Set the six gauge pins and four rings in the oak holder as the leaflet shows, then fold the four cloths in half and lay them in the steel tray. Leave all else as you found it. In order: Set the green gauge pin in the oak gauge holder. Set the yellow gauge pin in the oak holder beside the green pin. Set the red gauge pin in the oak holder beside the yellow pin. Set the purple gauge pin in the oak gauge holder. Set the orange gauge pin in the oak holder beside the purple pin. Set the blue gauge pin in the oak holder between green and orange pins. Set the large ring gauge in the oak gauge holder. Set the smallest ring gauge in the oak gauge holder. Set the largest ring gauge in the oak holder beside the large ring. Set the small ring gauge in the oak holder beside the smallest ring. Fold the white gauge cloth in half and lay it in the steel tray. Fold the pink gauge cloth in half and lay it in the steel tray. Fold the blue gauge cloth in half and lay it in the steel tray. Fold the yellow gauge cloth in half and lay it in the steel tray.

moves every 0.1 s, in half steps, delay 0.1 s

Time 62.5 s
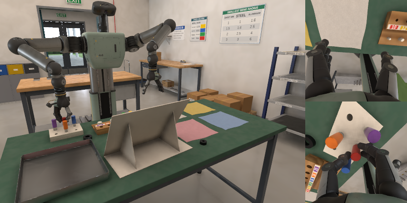C517 R362613519500600500407500536022t500479645i523512647m500519647r477600631e301505538 L498586590500600500414500449126t500576645i523426647m500426647r477426647e530470641

Ri500495500
Ri500494500
Rt500504499i500498499m500496499r500502498
Rt500507498i500497498m500493498r500499500
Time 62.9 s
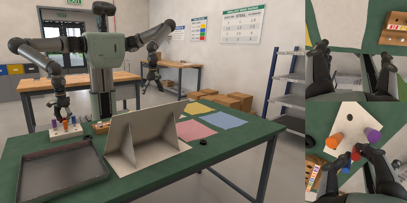C517 R362613519500600500407500536021t500479645i523506647m500518647r477600631e301505538 L498586590500600500414500449126t500576645i523426647m500426647r477426647e530470641

Rt500506498i500499498m500494498r500496503
Rt500506498i500499499m500494498r500496503
Rm500493498r500497502
hold
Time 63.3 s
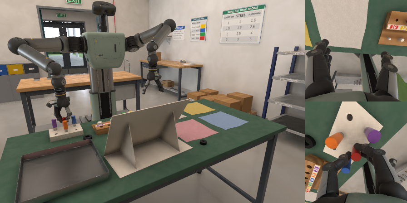C517 R362613519500600500407500536019t500481645i523504645m500518647r477592638e301505538 L498586590500600500414500449126t500576645i523426647m500426647r477426647e530470641

Rr500501500
Ri500499500r500501499
Rm500492498
R501496502t500506498r500498501
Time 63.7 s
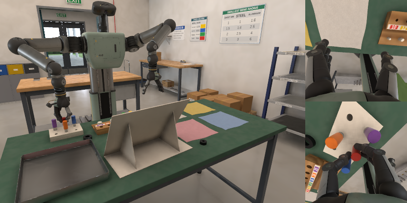C517 R362613519500600500407500536019t500481645i523504645m500518647r477590639e301505538 L498586590500600500414500449126t500576645i523426647m500426647r477426647e530470641

R501494502r500495503
R501488502m500492497r500494504
R499484502i500499499m500491497r500495503
R499480504t500507498
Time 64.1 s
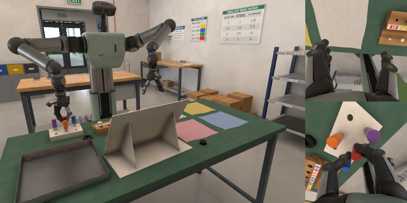C517 R362612519500600500407500536019t500481645i523504645m500518647r477586642e301505538 L498586590500600500414500449126t500576645i523426647m500426647r477426647e530470641

R501476504
R501474502t500508498i500498500m500490497r500499500
R501476502t500509497i500498499m500489496r500499501
R501478502t500510497i500497499m500488496r500498501
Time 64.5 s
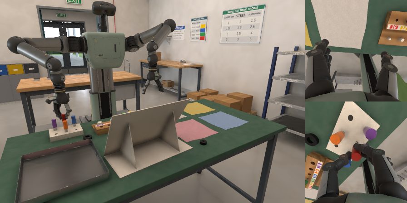C517 R362607519500600500407500536018t500482645i523503644m500518647r477583643e300504539 L498586590500600500414500449126t500576645i523426647m500426647r477426647e530470641

R499478502
R504480501m500487495r500500499
R514482498r500500499
R526484495500502500500m500486495r500498501
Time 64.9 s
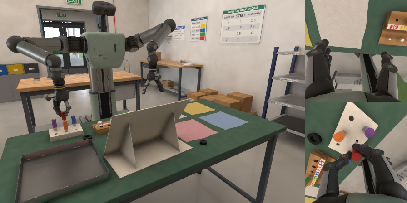C517 R363603518500600500407500536018t500483645i523501644m500518647r477582643e300502539 L498586590500600500414500449126t500576645i523426647m500426647r477426647e530470641

R537484490r500496502
R547484489500504500500
R557484488500506500500
R562488493499506502500
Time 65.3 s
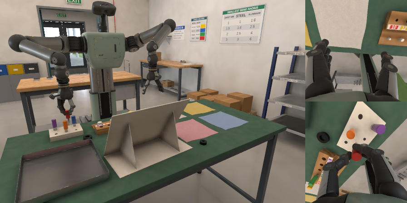C517 R371600516500600500408500539018t500483645i523500644m500518647r477578645e305501535 L498586590500600500414500449126t500576645i523426647m500426647r477426647e530470641

R566492500499506502500
R568494512500506500500e564490470
R565496525499508498500e559490475
R565498534500510500500
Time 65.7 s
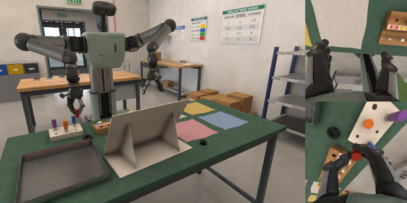C517 R386599516499600500410499543018t500483645i523500644m500518647r477578645e319499528 L498586590500600500414500449126t500576645i523426647m500426647r477426647e530470641

R570498541500510500500
R574498544500510500500
R575498545500510500500
R580498548500512500500e589490485
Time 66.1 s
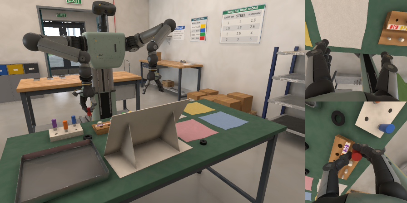C517 R402599525499600500413499550018t500483645i523500644m500518647r477578645e334499523 L498586590500600500414500449126t500576645i523426647m500426647r477426647e530470641

R580498550500512500500i500500501e602478492
R583498552500512500500e603488498
R581498552500512500500
R583498552500512500500
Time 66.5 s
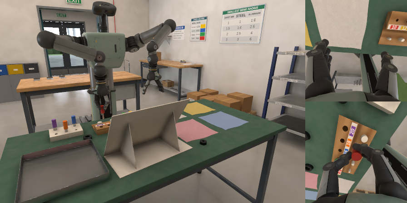C517 R420599535498600500419499558018t500483645i523501644m500518647r477578645e354497521 L499586591500600500414500449126t500576645i523426647m500426647r477426647e530470641

R578498549500512500500e596488515
R576498547500512500500e595482521
R573498544500512500500e586496524
R570498543500514500500
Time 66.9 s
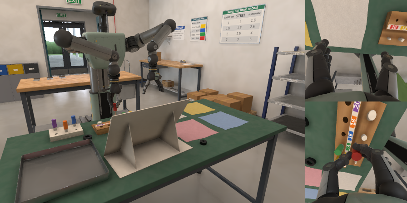C517 R438599546497600499424498565018t500483645i523501644m500518647r477578645e375495524 L499586591500600500414500449126t500576645i523426647m500426647r477426647e530470641

R563498540500514500500
R558498536500512500500e566492529
R550500530500512500500e561486531
R548498524499512498500e552494529
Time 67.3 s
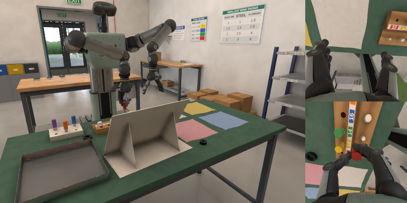C517 R454599554497600500432498574018t500483645i523501645m500518647r477578645e395494532 L499586591500600500414500449126t500576645i523426647m500426647r477426647e530470642

R543500519500510500500e542508524
R541500513500510500500
R540502508500510500500
R534504501500510500500
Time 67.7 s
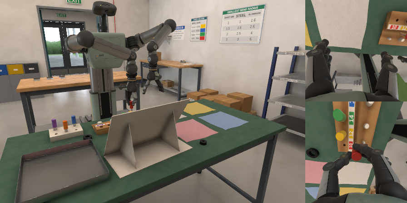C517 R463600557496600500438498578018t500483645i523501645m500518647r477578645e402496536 L499586591500600500414500449126t500576645i523426647m500426647r477426647e530470641

R529504494498510499500
R521506488498508499500
R514506484500508500500
R509506481500508500500
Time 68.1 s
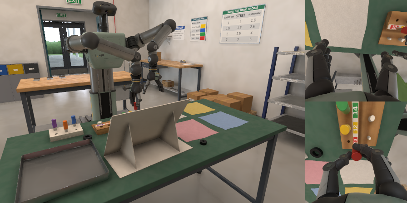C517 R470601555496600499443499582018t500483645i523501645m500518647r477578645e407498540 L499586591500600500414500449126t500576645i523426647m500426647r477426647e530470641

R509506481500506500500
R510506483500504500500
R508504485500504500500
R505502488498504501500
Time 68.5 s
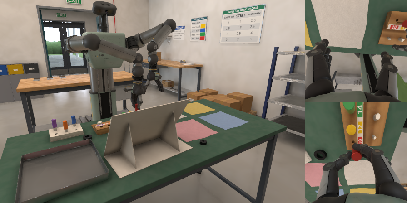C517 R472603551496600500447498585018t500483645i523501645m500518647r477578645e409500541 L499586591500600500414500449126t500576645i523426647m500426647r477426647e530470641

R502502491
R499500496
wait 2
Ri500499499
hold
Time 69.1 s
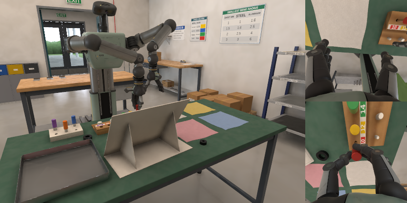C517 R473604549495600499448498586018t500483645i523501645m500518647r477578645e410500542 L499586591500600500414500449126t500576645i523426647m500426647r477426647e530470641

R494498500
hold
hold
hold
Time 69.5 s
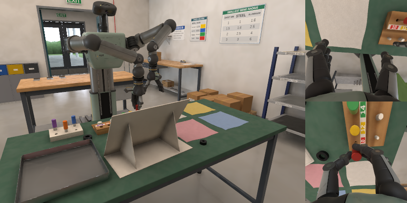C517 R473604549495600499448499586018t500483645i523500644m500518647r477578645e410500542 L499586591500600500414500449126t500576645i523426647m500426647r477426647e530470641

hold
R496500499501500498500
R496502499
R494504500501500498500
R494504500501500498500
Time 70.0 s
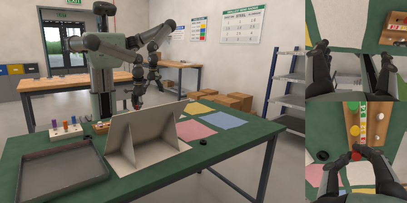C517 R473604549496600500448499586018t500483645i523500644m500518647r477578645e409501541 L499586591500600500414500449126t500576645i523426647m500426647r477426647e530470641

hold
hold
R498498501
Ri500501500m500485494
hold
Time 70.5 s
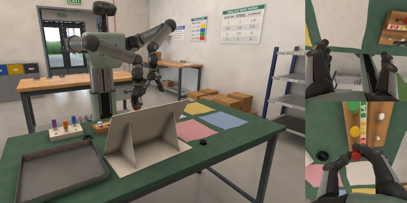C517 R472605549497600500448498586018t500483645i523500644m500518647r477578645e408501541 L499586591500600500414500449126t500576645i523426647m500426647r477426647e530470641

hold
hold
R497500503
hold
R499500502
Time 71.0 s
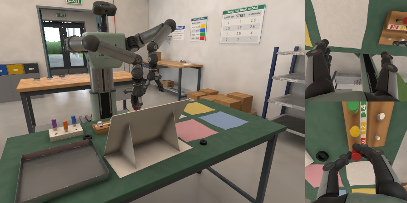C517 R472605549497600500448498586018t500483645i523500644m500518647r477578645e408501541 L499586591500600500414500449126t500576645i523426647m500426647r477426647e530470641

R498500501
hold
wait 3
R498498501
R500498500
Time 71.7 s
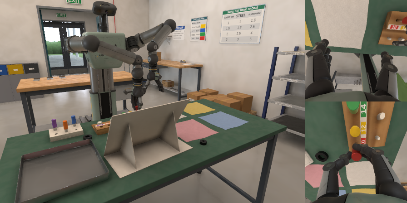C517 R472606549497600500448498586018t500483645i523500644m500518647r477578645e408502541 L499586591500600500414500449126t500576645i523426647m500426647r477426647e530470641

hold
hold
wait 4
R499498502
R499500502
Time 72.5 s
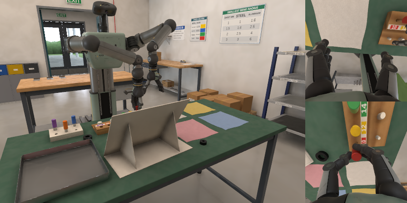C517 R473606549497600500448498586018t500483645i523500644m500518647r477578645e408502541 L499586591500600500414500449126t500576645i523426647m500426647r477426647e530470641

hold
R496502501
R496504499
R498506499
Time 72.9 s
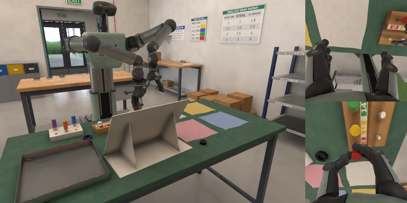C517 R473607549497600500448498586018t500483645i523500644m500518647r477578645e409502541 L499586591500600500414500449126t500576645i523426647m500426647r477426647e530470641

R498506501
R497508503
R496508501
R498510501
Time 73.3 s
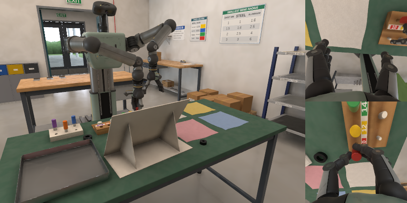C517 R473609549497600500448498586018t500483645i523500644m500518647r477578645e409504541 L499586591500600500414500449126t500576645i523426647m500426647r477426647e530470641

R496512501
R496512501
R498510501
R498508501
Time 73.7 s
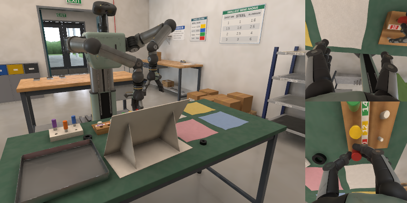C517 R473612549497600500448498586018t500483645i523500644m500518647r477578645e409505542 L499586591500600500414500449126t500576645i523426647m500426647r477426647e530470641

R496504501
hold
hold
Rt500507498i500501501m500488496
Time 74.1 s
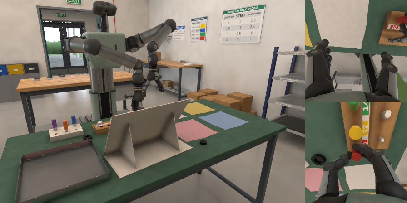C517 R473613549497600500448498586018t500482645i523500644m500518647r477578645e410506542 L499586591500600500414500449126t500576645i523426647m500426647r477426647e530470641

Rt500502499i500501500m500496499
Rt500499500m500501500
hold
Rt500499500i500501500
Rt500499500i500502500m500500499
Rt500497500i500504501m500503500
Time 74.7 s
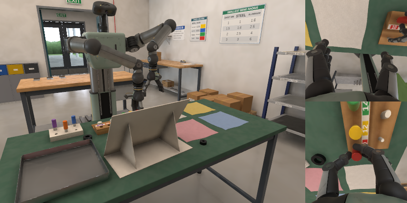C517 R473613549497600500448498586021t500481645i523501644m500520648r477578645e410506542 L499586591500600500414500449126t500576645i523426647m500426647r477426647e530470641

Rt500493499i500512501m500506499r500508496
Rt500490499i500520502m500509499r500514492
Rt500491500i500521502r500516491
Rt500495500m500503500r500513491
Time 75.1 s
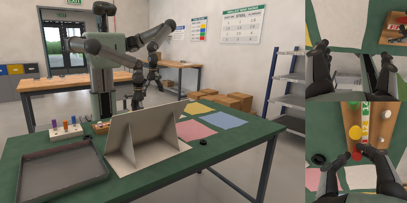C517 R473613549497600500448498586032t500476645i523512645m500525647r477584642e410506542 L499586591500600500414500449126t500576645i523426647m500426647r477426647e530470641

Rt500499500r500511491
Rm500498500r500505496
Rr500508493
Rm500499500
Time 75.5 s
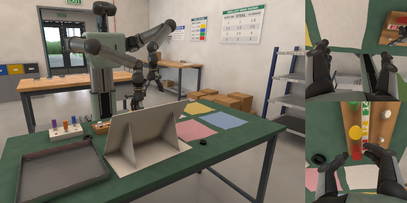C517 R473613549497600500448498586039t500471645i523526646m500528647r477596635e410506542 L499586591500600500414500449126t500576645i523426647m500426647r477426647e530470641

Rr500504496
Rr500503497
Rr500503497
hold
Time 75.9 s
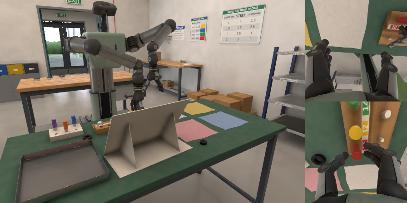C517 R473613549497600500448498586038t500471645i523526646m500527647r477600632e410506542 L499586591500600500414500449126t500576645i523426647m500426647r477426647e530470641

hold
R498494501
R498488501r500504496
R496482501
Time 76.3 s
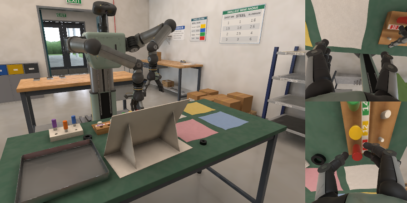C517 R473612549497600500448498586038t500471645i523526646m500527647r477600631e409506542 L499586591500600500414500449126t500576645i523426647m500426647r477426647e530470641

R496476501
R496474501
R496474501
R494476500
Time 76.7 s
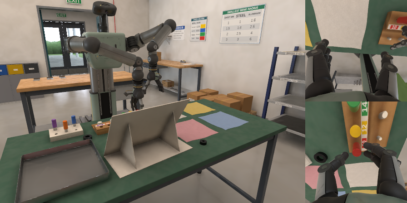C517 R473608549497600500448499586038t500471645i523526646m500527647r477600631e409503541 L499586591500600500414500449126t500576645i523426647m500426647r477426647e530470641

R489476497
R480478495
R471478494
R462482490
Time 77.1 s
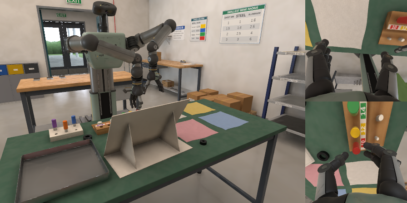C517 R471603548497600500448499586038t500471645i523526646m500527647r477600631e406500539 L499586591500600500414500449126t500576645i523426647m500426647r477426647e530470641

R455486488e464484477
R446492486e460486476
R442498485
R434498481
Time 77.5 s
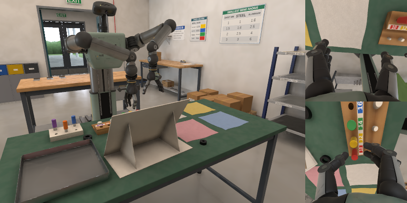C517 R462600546498600500448499586038t500471645i523526646m500527647r477600631e398497534 L499586591500600500414500449126t500576645i523426647m500426647r477426647e530470641

R430498480499500498500
R426498479
R419500477
R416500476
